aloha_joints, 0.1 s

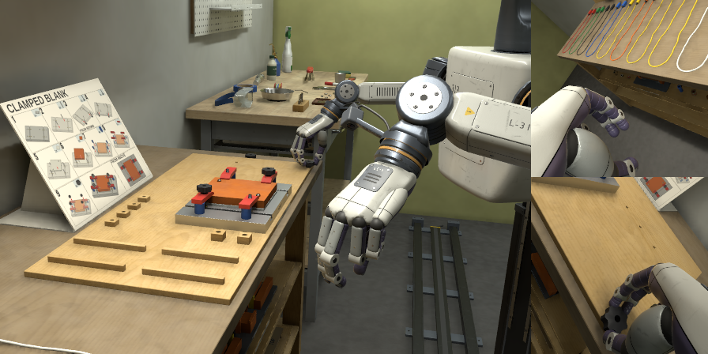R joints 107 132 -110 112 96 -52 -31, 278 -577 31, 4 1 -100, 99 12 4, 25, tips 15 28 124, 24 68 125, 6 68 125, -10 41 58, -21 40 53. L joints 85 81 -76 120 58 -85 71, 505 413 166, 4 0 -100, -85 -53 -4, 32, tips 15 -23 124, 23 -70 126, 6 -70 125, -10 -40 66, -22 -39 59. Torso joints 668. Base. Camera 752 1081 494, -20 -94 -29, -98 20 3
[1.489, 1.406, -1.321, 2.098, 1.005, -1.480, 1.238, 0.33, 0.015, -0.023, 0.124, 0.023, -0.070, 0.126, 0.006, -0.070, 0.125, -0.010, -0.040, 0.066, -0.022, -0.039, 0.059, 1.860, 2.295, -1.918, 1.957, 1.680, -0.914, -0.541, 0.26, 0.015, 0.028, 0.124, 0.024, 0.068, 0.125, 0.006, 0.068, 0.125, -0.010, 0.041, 0.058, -0.021, 0.040, 0.053, 0.668, 0.000, 0.000, 0.000]

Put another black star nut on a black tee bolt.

[1.490, 1.406, -1.321, 2.098, 1.006, -1.481, 1.237, 0.33, 0.015, -0.023, 0.124, 0.023, -0.070, 0.126, 0.006, -0.070, 0.125, -0.010, -0.040, 0.066, -0.021, -0.040, 0.059, 1.842, 2.294, -1.843, 1.974, 1.700, -0.963, -0.516, 0.11, 0.017, 0.049, 0.117, 0.022, 0.056, 0.122, 0.006, 0.057, 0.121, -0.010, 0.042, 0.057, -0.021, 0.041, 0.052, 0.667, 0.000, 0.000, 0.000]
